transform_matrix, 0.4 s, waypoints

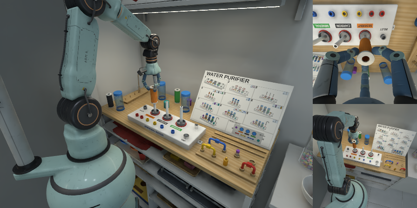R 300 -304 202, 0 -1 -100, 98 19 0, 33, tips 0 -23 146, 23 13 146, -20 12 146. Base. Camera -599 -226 591, 87 -9 -48, -13 -99 -5
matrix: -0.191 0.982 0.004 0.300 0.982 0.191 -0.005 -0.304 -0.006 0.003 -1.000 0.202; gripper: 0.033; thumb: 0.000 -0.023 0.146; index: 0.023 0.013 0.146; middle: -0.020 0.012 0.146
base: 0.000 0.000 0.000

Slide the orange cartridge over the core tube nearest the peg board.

matrix: -0.191 0.982 0.005 0.300 0.982 0.191 -0.006 -0.304 -0.007 0.004 -1.000 0.151; gripper: 0.018; thumb: 0.000 -0.012 0.141; index: 0.007 0.005 0.138; middle: -0.006 0.003 0.140
